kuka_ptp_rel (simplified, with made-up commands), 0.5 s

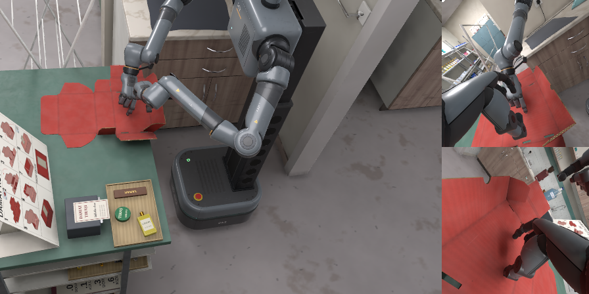R joints 37 43 -67 97 60 -33 -40, 534 -26 21, 32 4 -94, 2 100 5, 42, tips 14 8 124, 27 89 125, 6 44 74, -13 40 65. L joints 26 53 -37 118 83 -59 -34, 478 80 163, 1 -14 -99, -14 98 -14, 28, tips 18 -15 108, 27 -77 109, 6 -44 75, -13 -40 67. Torso joints 800. Base. Camera 783 1263 1580, -31 -52 -79, -95 25 20

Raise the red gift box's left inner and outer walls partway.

R: PTP_REL {A1 1.03, A2 7.19, A3 6.26, A4 12.20, A5 2.02, A6 -10.04, A7 14.57}
R: GRIP(56.3)
R: SET_thumb({thumb_x -0.7, thumb_y -4.9, thumb_z 0.1})
R: SET_index({index_x 0.3, index_y 3.6, index_z 0.0})
R: SET_middle({middle_x 0.0, middle_y -0.2, middle_z 1.8})
R: SET_ring({ring_x 0.0, ring_y 0.0, ring_z 1.1})
L: PTP_REL {A1 -2.68, A2 1.86, A3 1.49, A4 -0.17, A5 -1.72, A6 3.19, A7 -2.25}
L: GRIP(48.7)
L: SET_thumb({thumb_x -0.3, thumb_y 13.7, thumb_z 15.6})
L: SET_index({index_x 1.4, index_y -12.9, index_z 15.8})
SET_base({forward 0.0, left 0.0, turn_left -0.04})
